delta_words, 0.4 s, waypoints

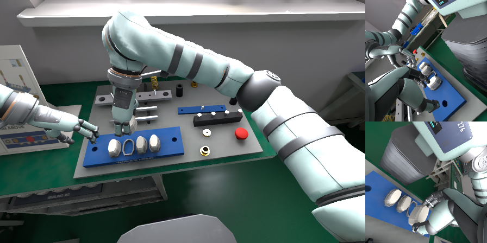R -129 321 217, -17 96 20, -18 17 -97, 40, tips 13 9 105, 20 62 105, 5 62 105. L -249 342 174, 0 100 0, -99 0 -17, 41, tips 13 -12 105, 20 -67 106, 5 -66 106. Base. Head -9 41. Camera 456, 3 82 57, 100 -4 0

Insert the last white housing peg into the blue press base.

R left 21 down 51 near 25 ccw 18 close 15t501514498i499493499m500493498 L right 0 open 1t500500500i500500500m500500500 B500500500
